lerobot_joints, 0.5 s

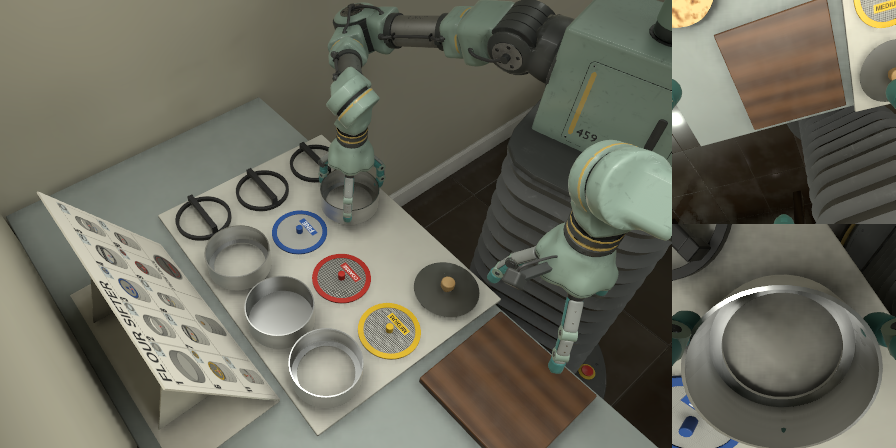R joints -12 72 6 135 -149 121 86, 276 -407 910, -1 0 -100, -5 100 0, 118, tips 0 -69 148, 57 32 147, -58 33 147. L joints 105 21 -84 101 -116 122 -50, 449 52 1140, 0 0 -100, 0 -100 0, 142, tips 0 82 147, 71 -41 147, -71 -41 147. Torso joints 410. Base. Camera 942 74 1795, -50 -39 -77, -62 78 1
{"right_j1.pos": -12.2, "right_j2.pos": 71.5, "right_j3.pos": 6.0, "right_j4.pos": 134.8, "right_j5.pos": -149.2, "right_j6.pos": 121.3, "right_j7.pos": 85.8, "right_grip.pos": 83, "right_thumb_x.pos": 0.0, "right_thumb_y.pos": -68.9, "right_thumb_z.pos": 148.1, "right_index_x.pos": 57.3, "right_index_y.pos": 32.2, "right_index_z.pos": 147.4, "right_middle_x.pos": -58.0, "right_middle_y.pos": 33.2, "right_middle_z.pos": 147.4, "left_j1.pos": 104.8, "left_j2.pos": 21.2, "left_j3.pos": -83.6, "left_j4.pos": 101.3, "left_j5.pos": -116.2, "left_j6.pos": 122.2, "left_j7.pos": -49.9, "left_grip.pos": 100, "left_thumb_x.pos": 0.0, "left_thumb_y.pos": 82.0, "left_thumb_z.pos": 146.6, "left_index_x.pos": 71.1, "left_index_y.pos": -41.0, "left_index_z.pos": 146.5, "left_middle_x.pos": -71.1, "left_middle_y.pos": -41.0, "left_middle_z.pos": 146.5, "t1.pos": 410.4, "forward.pos": 0.0, "left.pos": 0.0, "turn_left.pos": 0.0}

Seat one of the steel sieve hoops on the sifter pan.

{"right_j1.pos": 16.5, "right_j2.pos": 74.0, "right_j3.pos": -14.0, "right_j4.pos": 131.4, "right_j5.pos": -145.5, "right_j6.pos": 128.3, "right_j7.pos": 85.5, "right_grip.pos": 73, "right_thumb_x.pos": 0.0, "right_thumb_y.pos": -58.4, "right_thumb_z.pos": 149.7, "right_index_x.pos": 40.7, "right_index_y.pos": 23.8, "right_index_z.pos": 148.9, "right_middle_x.pos": -40.4, "right_middle_y.pos": 23.3, "right_middle_z.pos": 149.0, "left_j1.pos": 105.0, "left_j2.pos": 21.3, "left_j3.pos": -83.5, "left_j4.pos": 101.3, "left_j5.pos": -116.1, "left_j6.pos": 122.3, "left_j7.pos": -50.0, "left_grip.pos": 100, "left_thumb_x.pos": 0.0, "left_thumb_y.pos": 82.0, "left_thumb_z.pos": 146.6, "left_index_x.pos": 71.1, "left_index_y.pos": -41.0, "left_index_z.pos": 146.5, "left_middle_x.pos": -71.1, "left_middle_y.pos": -41.0, "left_middle_z.pos": 146.5, "t1.pos": 409.4, "forward.pos": 0.0, "left.pos": 0.2, "turn_left.pos": 0.0}
